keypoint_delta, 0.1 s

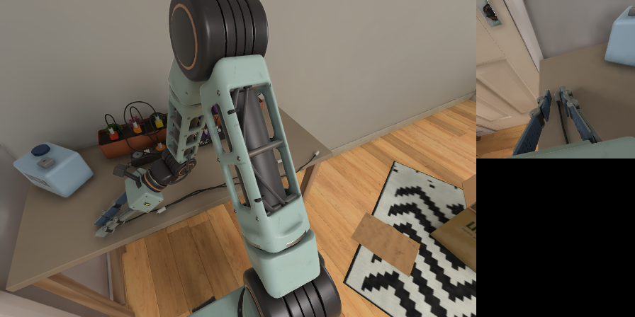R -364 536 275, -76 52 -38, -45 -1 89, 24. Base. Camera 1348, 0 71 70, 100 0 0

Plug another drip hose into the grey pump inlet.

R500509500500500500500500500 B500500500
